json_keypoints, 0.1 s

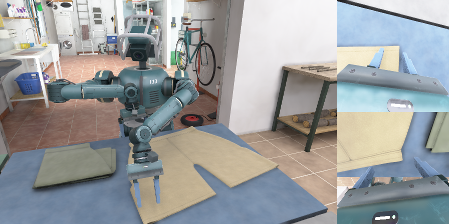R 280 -25 882, -2 3 -100, 48 -88 -4, 110. L 707 76 859, 55 15 -82, 27 -96 0, 49. Base. Camera 1235 131 1383, -92 1 -39, 1 100 1
{"right": {"points": [282.3, -28.7, 1001.8, 248.4, 32.3, 884.6, 310.6, -81.7, 879.2]}, "left": {"points": [641.1, 57.6, 957.3, 716.3, 42.7, 858.8, 698.1, 108.9, 858.9]}, "base": [0.0, 0.0, 0.000]}

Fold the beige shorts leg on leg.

{"right": {"points": [280.1, -26.1, 1000.5, 248.0, 32.6, 881.5, 310.9, -81.2, 879.5]}, "left": {"points": [641.1, 57.6, 957.3, 716.3, 42.8, 858.7, 698.1, 108.9, 858.8]}, "base": [0.2, -0.1, 0.000]}
